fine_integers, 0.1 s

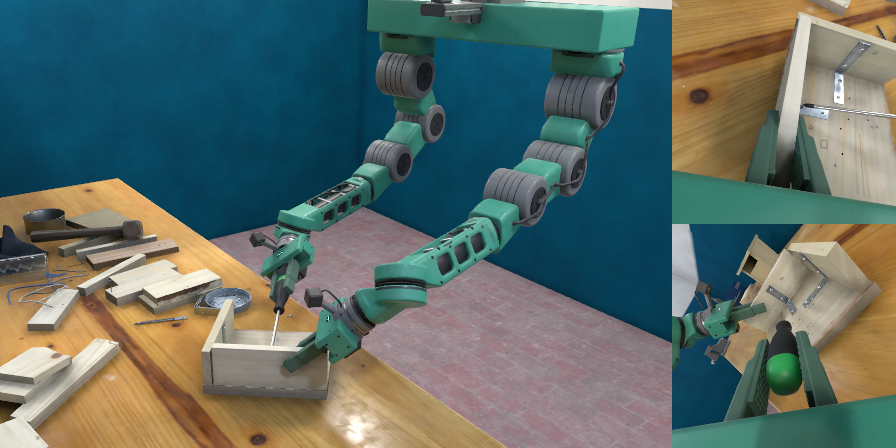R 607 -51 80, 74 63 -22, 38 -67 -63, 27. L 748 116 61, 49 -59 -64, -77 -64 0, 14. Base. Camera 1410 844 692, -68 -64 -36, -69 73 2
60663,-5141,7955,-19751,-13,-12007,2702,74829,11588,6065,23232,-10851,10802,1395,0,0,0

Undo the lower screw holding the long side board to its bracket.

61190,-4932,8156,-19511,917,-11327,109,74861,11603,6070,23239,-10847,10809,0,3,-9,-2
